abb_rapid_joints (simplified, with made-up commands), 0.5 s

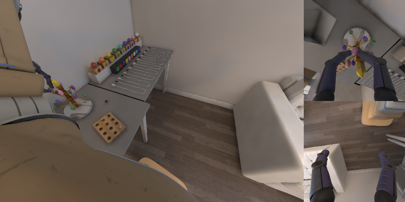R joints -22 139 31 113 -68 39 55, 340 -375 302, 0 0 -100, 0 100 0, 126, tips 0 -74 146, 0 74 147. L joints 139 42 91 82 57 37 -1, 134 708 219, 0 0 -100, 72 70 0, 11, tips 0 14 146, 0 -13 146. Torso joints 481. Base. Head 32 50. Camera 87 42 586, 54 34 -77, 53 -85 0
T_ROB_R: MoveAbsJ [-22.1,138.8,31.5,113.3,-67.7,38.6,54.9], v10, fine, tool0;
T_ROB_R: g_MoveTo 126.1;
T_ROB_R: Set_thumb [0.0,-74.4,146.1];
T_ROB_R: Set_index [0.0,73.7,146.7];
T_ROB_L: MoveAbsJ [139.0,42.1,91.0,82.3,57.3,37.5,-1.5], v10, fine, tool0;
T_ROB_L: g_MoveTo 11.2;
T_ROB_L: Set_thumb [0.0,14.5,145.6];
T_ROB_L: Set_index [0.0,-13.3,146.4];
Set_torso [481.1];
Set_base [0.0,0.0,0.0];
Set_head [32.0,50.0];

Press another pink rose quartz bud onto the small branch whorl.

T_ROB_L: MoveAbsJ [137.6,42.8,92.2,82.5,56.6,36.2,-1.8], v20, fine, tool0;
T_ROB_L: g_MoveTo 0.0;
T_ROB_L: Set_thumb [0.0,6.3,142.5];
T_ROB_L: Set_index [0.0,-0.3,141.4];
Set_base [0.1,0.2,0.0];
Set_head [31.9,50.0];
